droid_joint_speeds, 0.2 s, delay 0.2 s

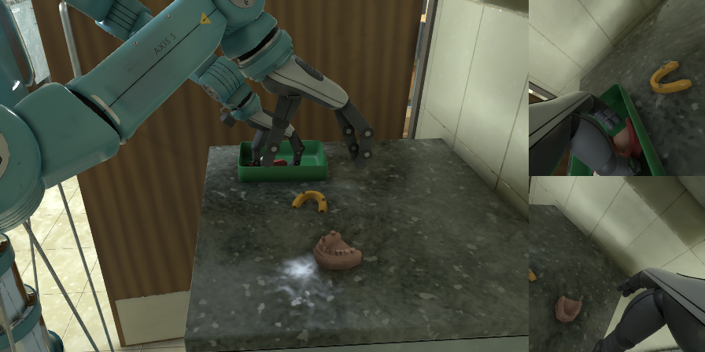R joints 49 14 -45 91 17 -88 43, 559 -96 209, 0 0 -100, 100 0 0, 96, tips 15 -12 123, 21 106 124, 4 106 125. L joints 46 36 -71 79 20 -53 67, 537 235 23, 0 0 -100, -99 -13 -1, 61, tips 15 -8 125, 21 -84 126, 4 -84 125. Torso joints 446. Camera 473 -595 461, 4 87 -49, 100 -5 -1

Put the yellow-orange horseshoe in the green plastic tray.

[-0.01, 0.00, 0.00, -0.01, 0.00, 0.02, 0.00, 0.00, 0.000, 0.000, 0.000, 0.000, 0.000, 0.000, 0.000, 0.000, 0.000, 0.34, 0.13, -0.12, 0.34, 0.42, -0.17, -0.30, 0.37, 0.000, 0.000, 0.000, 0.000, 0.000, 0.000, 0.000, 0.000, 0.000, 0.004]
